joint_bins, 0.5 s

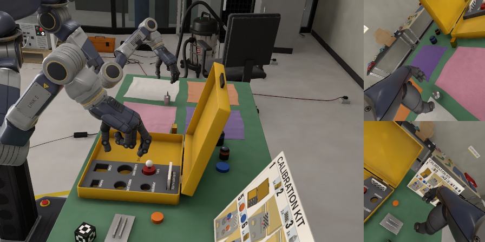R joints 65 65 -30 87 54 -103 -9, 480 -470 293, 0 0 -100, 100 0 0, 62, tips 15 8 125, 23 85 125, 6 85 125, -10 40 66, -22 39 60. L joints -9 50 58 91 -5 -109 -74, 514 327 133, 0 0 -100, -87 49 0, 62, tips 15 -8 124, 24 -85 125, 6 -86 125, -10 -40 66, -22 -39 60. Torso joints 585. Base. Camera 622 -1152 771, -1 87 -50, 100 5 6

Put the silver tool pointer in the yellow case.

128 128 128 128 128 128 128 165 128 128 128 128 128 128 128 128 128 128 128 128 128 128 128 128 114 134 114 139 148 121 134 128 120 127 128 133 128 128 132 128 128 128 127 128 128 126 128 128 128 128
